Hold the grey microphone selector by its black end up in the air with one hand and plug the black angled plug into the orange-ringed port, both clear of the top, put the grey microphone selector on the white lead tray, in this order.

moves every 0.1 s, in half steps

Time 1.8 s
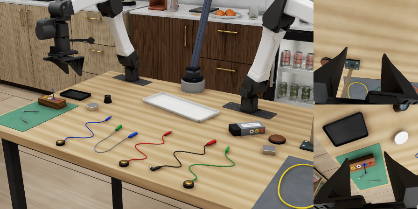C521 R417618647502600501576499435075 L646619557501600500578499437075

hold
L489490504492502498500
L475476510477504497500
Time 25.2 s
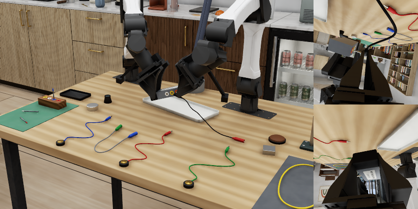C521 R495623592552582478535503594048 L515611573423555532462501408008

hold
L502496510502502501500
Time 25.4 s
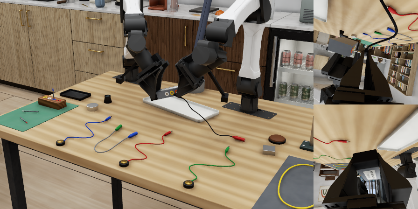C521 R495623592552582478535503594048 L515611573423555532462501408008

L502492519506502501500
L503492521508502502500
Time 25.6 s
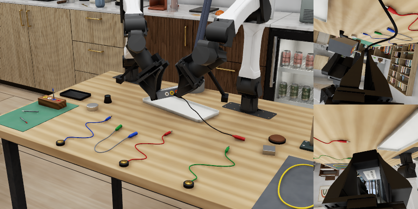C521 R495623592552582478535503594048 L515611573423555533462501408008

L502492523
R506464492490502493500 L502492523505506503500
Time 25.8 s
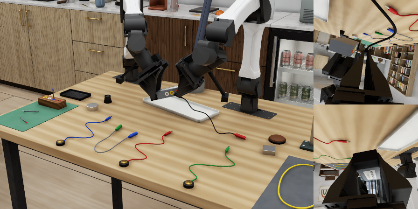C521 R495623592552582478535503594048 L515611574423555533462502408008

R507464495491504491500 L501494525504508502500
R507464495493506492500 L503494526
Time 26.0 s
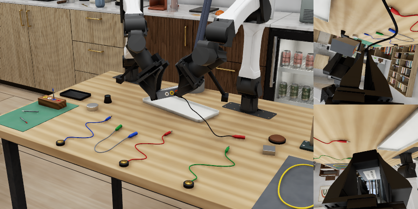C521 R495623592552582478535503594048 L515611574424555534461503408008

L502494523
L501494521503506504500
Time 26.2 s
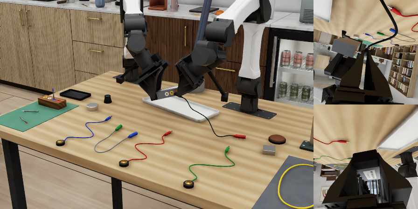C521 R496623592552582478536502593048 L515611575424555535460503408008

L502494519
hold
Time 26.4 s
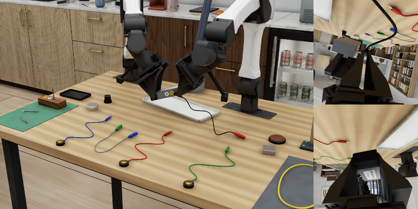C521 R496623592552582478537502593048 L515611575424554535460503408008

R506464492490502493500
hold
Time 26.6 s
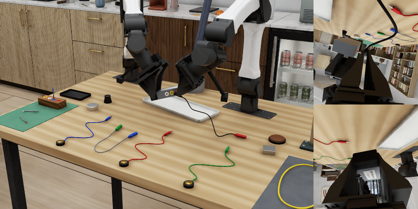C521 R496623593553582478537502593048 L515611575424554535460503409008

hold
hold
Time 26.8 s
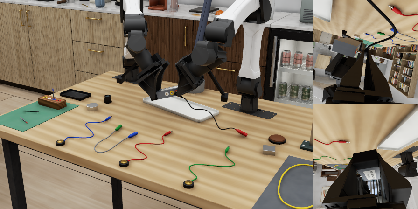C521 R496623593553582478537502593048 L515611575424554535460503409008

hold
hold
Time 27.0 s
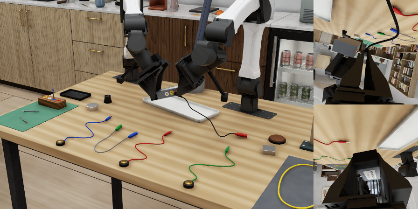C521 R496623593553582478537502593048 L515611575424554535460503409008

hold
hold
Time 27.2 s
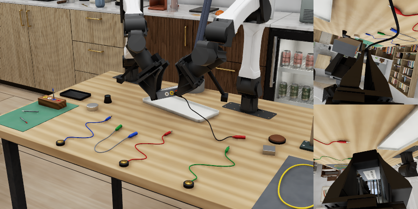C521 R496623593553582478537502593048 L515611575424554535460503409008

hold
hold
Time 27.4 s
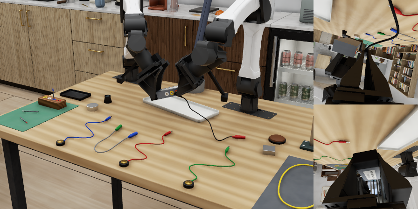C521 R496623593553582478537502593048 L515611575424554535460503409008

hold
hold
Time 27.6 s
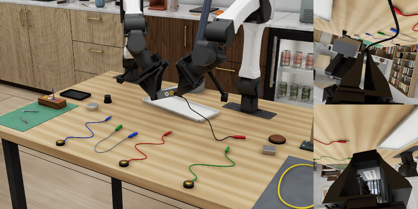C521 R496623593553582478537502593048 L515611575424554535460503409008

hold
hold
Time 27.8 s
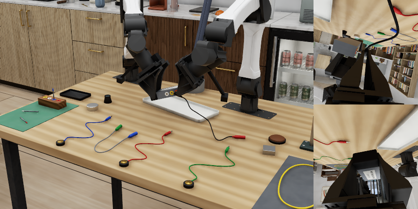C521 R496623593553582478537502593048 L515611575424554535460503409008

R495456470480504495500 L509496536513506497500
R483450449471510499500 L516498557523508494500
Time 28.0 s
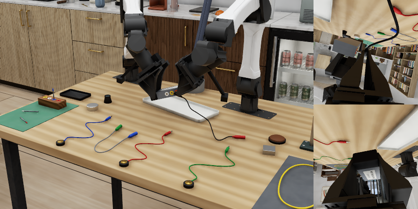C521 R496623592553582478537502593048 L515611575424554536459503409008

R468440426462514501500 L523500579534508490500
R453430405453520504500 L532500598545510486500
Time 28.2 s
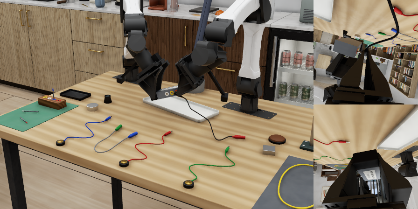C521 R496623592553582477537502593048 L516611576424554537459504409008

R437420384444526505500 L537498614554510482500
R423408363436532508500 L544496631563512480500
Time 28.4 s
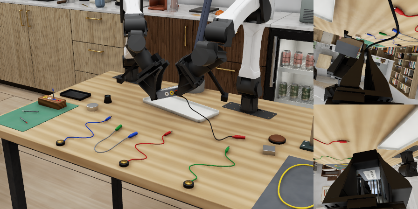C521 R495623592552582476538502592048 L516611577425554538458505409008

R408394345426538510500 L551494648573510474500
R392380326416544512500 L561490669585510469500
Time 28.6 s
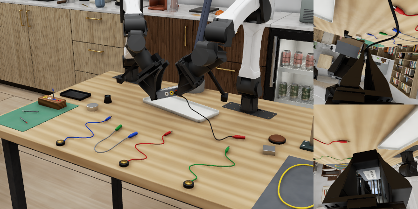C521 R495623591552582476539502592048 L516611577425553538458505410008

R376364309407550516500 L568484686597510463500
R361350295400554517500 L575480700605510460500
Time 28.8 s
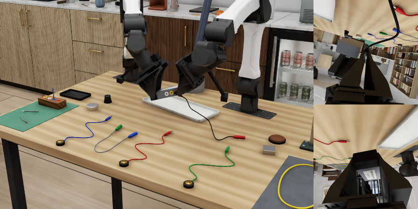C521 R495623591552582475540503592048 L516611578425553539458505410008

R361356299403556516500 L575482696600512460500
R363362304408556515500 L571482689594514464500
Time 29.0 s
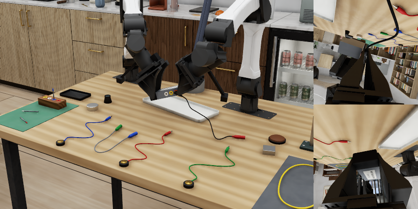C521 R495623590552581474541503591048 L516611579425553539457506410008

R368362307407552516500
R373362310406546518500 L569482684593514466500
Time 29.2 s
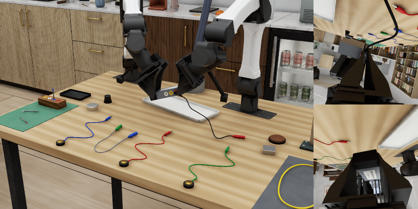C521 R494623591552582474541502591048 L516611578425553540456505410008

R392378330414538515500 L561486664582512469500
R416396355427530513500 L551492639570508472500
